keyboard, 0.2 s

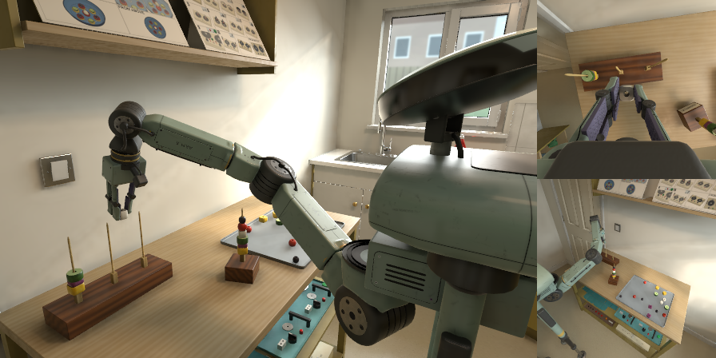R -376 298 776, -26 94 21, 63 0 77, 23. Base. Camera 574, 0 27 96, 100 -1 0

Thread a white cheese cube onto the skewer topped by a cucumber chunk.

> a36 r5 s29 q3 x3
